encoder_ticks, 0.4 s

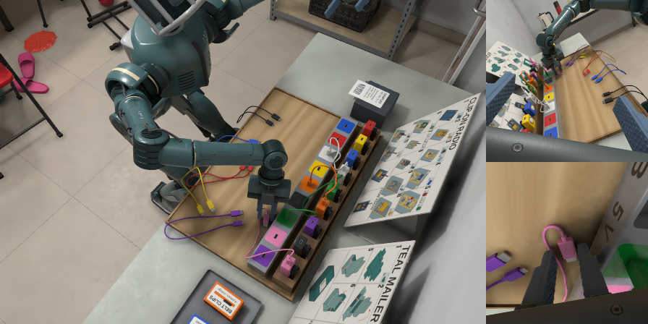R joints 117 36 -121 81 -86 86 -73, 562 -297 32, 13 -32 -94, 92 38 0, 25. L joints 110 58 -86 61 -11 96 -105, 477 287 305, -7 -98 -19, -77 18 -61, 110. Torso joints 204. Base. Camera 774 -768 1081, -29 47 -84, 85 52 0
3379,2455,675,2972,1070,3028,1223,25,3303,2713,1073,2739,1926,3143,852,110,204,0,0,2048

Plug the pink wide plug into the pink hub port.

3371,2456,672,2978,1062,3019,1223,0,3303,2712,1073,2738,1926,3143,852,110,204,0,0,2048
